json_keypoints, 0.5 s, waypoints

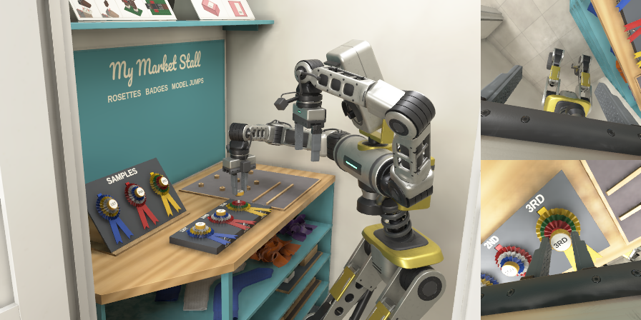R 399 -275 948, 0 -1 -100, -92 -40 1, 30. L 314 135 1191, 0 0 -100, 0 -100 0, 110. Base. Camera 789 1346 1533, -23 -93 -27, -97 24 0
{"right": {"points": [399.7, -273.8, 1068.1, 422.3, -264.4, 948.0, 376.2, -284.6, 948.3]}, "left": {"points": [313.8, 135.5, 1311.0, 313.9, 70.3, 1191.1, 313.8, 200.3, 1190.8]}, "base": [0.0, 0.0, 0.000]}

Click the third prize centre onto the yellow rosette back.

{"right": {"points": [403.3, -268.1, 1060.4, 412.1, -264.0, 940.4, 393.6, -271.8, 940.5]}, "left": {"points": [313.5, 135.4, 1311.7, 313.6, 70.2, 1191.8, 313.5, 200.2, 1191.6]}, "base": [-0.2, 0.0, 0.000]}
